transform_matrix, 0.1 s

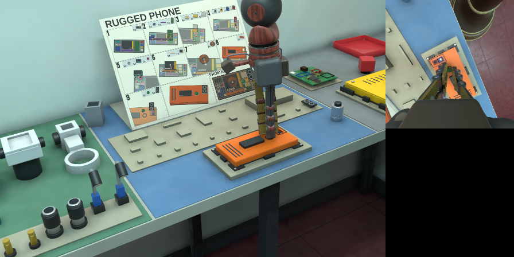R 384 324 52, -4 -7 -100, -96 29 2, 12. Camera -374 778 545, 83 -29 -48, -36 -93 -6
matrix: -0.290 -0.956 -0.043 0.384 -0.954 0.292 -0.072 0.324 0.082 0.020 -0.996 0.052; gripper: 0.012

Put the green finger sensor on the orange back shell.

matrix: -0.290 -0.956 -0.043 0.385 -0.954 0.292 -0.072 0.324 0.082 0.020 -0.996 0.049; gripper: 0.011
